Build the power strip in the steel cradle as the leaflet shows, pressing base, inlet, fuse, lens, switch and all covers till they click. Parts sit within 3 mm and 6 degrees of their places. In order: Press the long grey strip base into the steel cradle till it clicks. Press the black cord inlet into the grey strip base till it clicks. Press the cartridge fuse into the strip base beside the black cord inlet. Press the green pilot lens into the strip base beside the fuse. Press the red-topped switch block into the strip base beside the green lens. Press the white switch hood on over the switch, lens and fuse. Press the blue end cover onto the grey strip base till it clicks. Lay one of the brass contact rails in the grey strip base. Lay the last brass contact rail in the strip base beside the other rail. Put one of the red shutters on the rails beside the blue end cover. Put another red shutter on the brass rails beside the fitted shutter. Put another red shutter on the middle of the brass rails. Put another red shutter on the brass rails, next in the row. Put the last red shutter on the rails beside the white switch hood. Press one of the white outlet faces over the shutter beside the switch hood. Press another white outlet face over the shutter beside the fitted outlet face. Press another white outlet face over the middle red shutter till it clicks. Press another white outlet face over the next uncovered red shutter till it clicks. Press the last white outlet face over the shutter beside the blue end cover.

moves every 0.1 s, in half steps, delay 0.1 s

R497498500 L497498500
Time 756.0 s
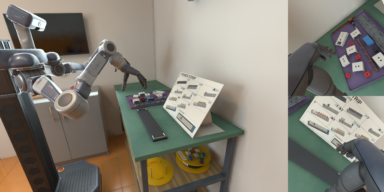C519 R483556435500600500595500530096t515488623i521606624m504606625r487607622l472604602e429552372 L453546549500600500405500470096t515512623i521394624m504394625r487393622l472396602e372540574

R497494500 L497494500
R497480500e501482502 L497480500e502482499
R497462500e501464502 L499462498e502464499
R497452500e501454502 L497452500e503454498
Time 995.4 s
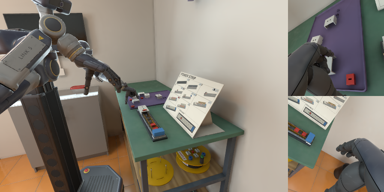C519 R459540374500600500599500517096t515488623i521606624m504606625r487607622l472604602e402533313 L471603511506600506424508436072t515513623i515395624m506457575r490460566l478461560e400560554

L497498500500504500500t500489502i500505502e454552452
L498496501500518500500t500482502i500511502e464510487
L500494500500530500500t500483501i500511501
L498492501498536501500t500488500i500512500
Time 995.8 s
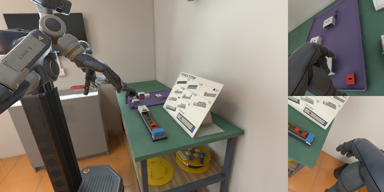C519 R459540373500600500599500517096t515488623i521606624m504606625r487607622l472604602e402533313 L471602511507600505418508443055t515500625i515403626m506457575r490460566l478461560e389567547

L497492500498536501500t500488500i500510500
L497492500498536501500t500484500i500512500
L499492498498536501500t500486500i500512500
L499494498498536501500t500491500i500511500
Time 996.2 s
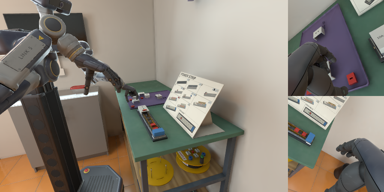C519 R459539374500600500599500517096t515488623i521606624m504606625r487607622l472604602e402533313 L471601511506600503407507464035t515486624i515415626m506457575r490460566l478461560e385559553

L497496500498536501500t500499500i500511500
L498496501498536501500t500499500i500505500
L500496500498538501500t500501500e498428528
L499496498500538500500t501492498i501508498m500500498r500500499l501500499
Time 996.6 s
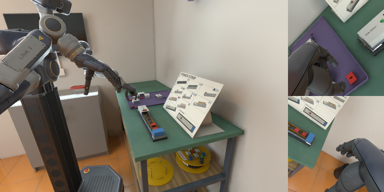C519 R459539374500600500599500517096t515488623i521606624m504606625r487607622l472604602e402533313 L471600510505600501400505494021t515478624i515428626m506457574r490460566l478461560e382542560

L499498498500536500500t501500500i500502500m500499500r500500501l501500500
L499498498498536501500t501494499i501507499m500500499r500500499l500500499
L499498498498536501500t500502501i500498501m500500501r500500501l500500501e534408520
L499500498500536500500i499498500
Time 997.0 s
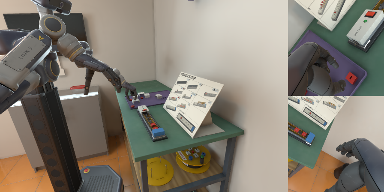C519 R459539374500600500599500517096t515488623i521606624m504606625r487607622l472604602e402533313 L471600510504600499402505519016t516475624i516431625m506456574r490460566l479461559e385530564

L498500497501536502500
L497500495500536503500
L499500498498532501500
L501498502500518500500l500500499
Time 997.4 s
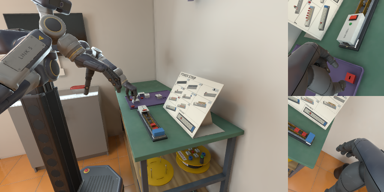C519 R459539374500600500599500517096t515488623i521606624m504606625r487607622l472604602e402533313 L471600509503600498412503548018t515476624i515430625m506457574r490460566l479461560e403501564

hold
hold
hold
hold
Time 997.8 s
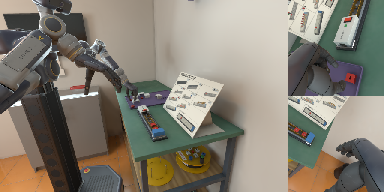C519 R459539374500600500599500517096t515488623i521606624m504606625r487607622l472604602e402533313 L472600510503600498415503552018t515476625i515430625m506457574r490460566l478461559e405498563

hold
Le491510504
Le479526508
Le470538509
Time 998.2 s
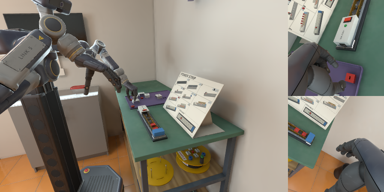C519 R460540374500600500599500517096t515488623i521606624m504606625r487607622l472604602e402533313 L472600509502600498415503552018t515476625i515430625m506457574r490460566l478461559e403500564

Le461548511
Le457558509
L498496501500508500500e469538505
L498490501500524500500e493508500
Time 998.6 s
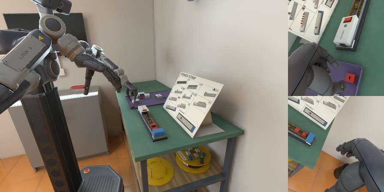C519 R459539374500600500599500517096t515488623i521606624m504606625r487607622l472604602e402533313 L472600509502600498415503552018t515476625i515430625m506457574r490460566l478461559e396509566

L500490500501534502500e503508500
L500494497503536500500e497530502
L498502497500538500500
L497508500500538500500
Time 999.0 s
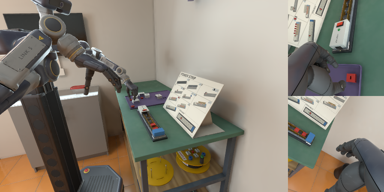C519 R459540374500600500599500517096t515488623i521606624m504606625r487607622l472604602e402533313 L472598509501600499428502569018t515476625i515430625m506457574r490460566l478461559e395513566

L499512498501538502500e514536502
L500512497503536500500e523526501
L499512498502536499500e526522499
L499512498500536500500e526524499
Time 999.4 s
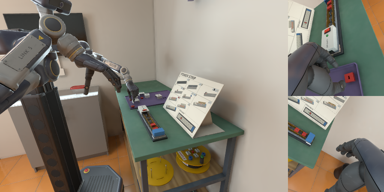C519 R459539374500600500599500517096t515488623i521606624m504606625r487607622l472604602e402533313 L472601509501600499450501586018t515476625i515430625m506457574r490460566l478461559e397522566

L497510500501528502500
L497504500501514502500
hold
hold
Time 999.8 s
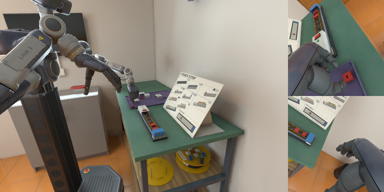C519 R459539374500600500599500517096t515488623i521606624m504606625r487607622l472604602e402533313 L471603509500600499468501595018t515476625i515430625m506457574r490460566l478461559e401525566

L500518500502500499500
L500538500
L497542500502500499500
L497536500
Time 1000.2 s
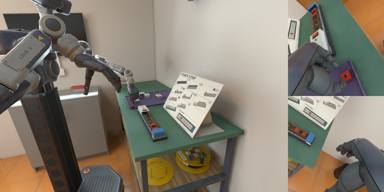C519 R459539374500600500599500517096t515488623i521606624m504606625r487607622l472604602e402533313 L472607509500600500468500595018t515476625i515430625m506457574r490460566l478461559e402528566

L498528501e506510498
L498518501
L497508500
hold
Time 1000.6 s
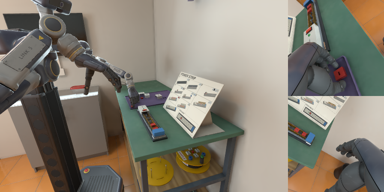C519 R459539374500600500599500517096t515488623i521606624m504606625r487607622l472604602e402533313 L472613509500600500468500595018t515477625i515430625m506457574r490460566l478461559e403531565

hold
Lt500495500i500503501
Lt500489500i501511501
Lt500494499i501504499r500500499
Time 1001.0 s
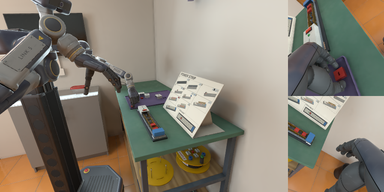C519 R459540374500600500599500517096t515488623i521606624m504606625r487607622l472604602e402533313 L472613509501600500468500595016t515475625i515431626m506457574r490460566l478461559e403531565

Lt501489497i502512497m500500497r500500497l501499498
Lt501485496i502516495
Lm500500497r500500497l501499497
L498500504m500500497r500500497
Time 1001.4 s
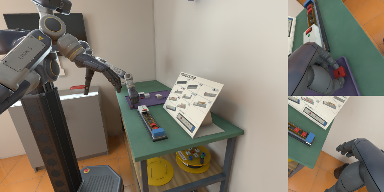C519 R459540374500600500599500517096t515488623i521606624m504606625r487607622l472604602e402533313 L472613509501600500468500595007t515468624i515436625m506457572r490460564l479460557e403531565

L500482503i502514496m500500497r500500497l500500498
L498464497m500500497r500500497l500500498
L494456475m500500497r500500497l500500498
L493458456
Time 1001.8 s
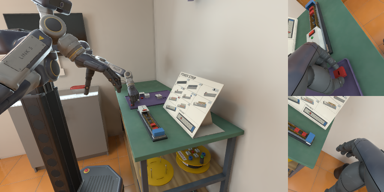C519 R460539374500600500599500517096t515488623i521606624m504606625r487607622l472604602e402533313 L471608508500600500468500595007t515468624i515436625m506456568r490460560l479460555e402529565

L494474467m500500497r500499497l500499498
hold
L499498498m500500497l500499498
Le507492500
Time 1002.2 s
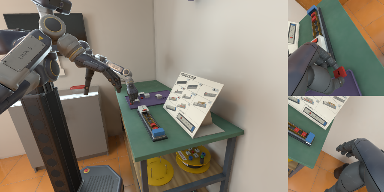C519 R459539374500600500599500517096t515488623i521606624m504606625r487607622l472604602e402533313 L471604503500600501468499595007t515468624i515436625m506456565r490459557l478459552e404526566

Lm500499498r499499499l500499499
hold
L499496496
L509478479i502513496r500498499
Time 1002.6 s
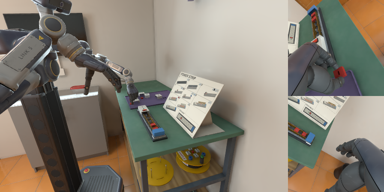C519 R459539374500600500599500517096t515488623i521606624m504606625r487607622l472604602e402533313 L471604502500600501468500595007t515468624i515436625m507455563r490458556l478458551e405524566

L521462458500502500500
L534464434
L543476415500502500500e597480480
L547486408e605482472
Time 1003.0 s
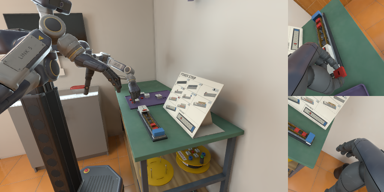C519 R459539374500600500599500517096t515488623i521606624m504606625r487607622l472604602e402533313 L478597489500600501469499595007t515468624i515436625m507455563r490457556l478458551e419520564

L546492406499502498500e603490461
L544496407
L544498410500502497500
L544502410e589502439
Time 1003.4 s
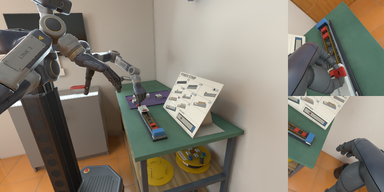C519 R459539374500600500599500517096t515488623i521606624m504606625r487607622l472604602e402533313 L488596469500600501471499596007t515468624i515436625m507455563r490457556l478458551e441519554

L545502409500502500500e585500432
L545506409500502500500e579508424
L545512411499502498500e567514425
L539518421499502498500
